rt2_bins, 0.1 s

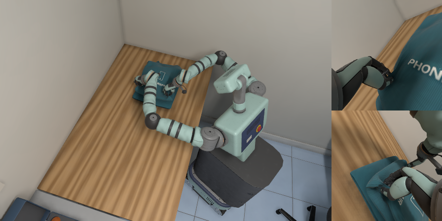R 550 97 866, -2 -9 -100, 74 66 -8, 1, tips 14 36 102, 18 49 104, 4 51 104. L 740 183 867, 9 -3 -100, -97 -21 -8, 1, tips 14 -35 102, 18 -48 104, 4 -48 104. Base. Camera -41 810 2061, 36 -42 -83, -71 -70 5

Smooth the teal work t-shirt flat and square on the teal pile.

0 127 128 131 128 128 128 255 128 128 128 128 128 128 128 128 128 128 128 131 128 128 128 255 128 128 128 128 129 128 128 129 128 128 128 128
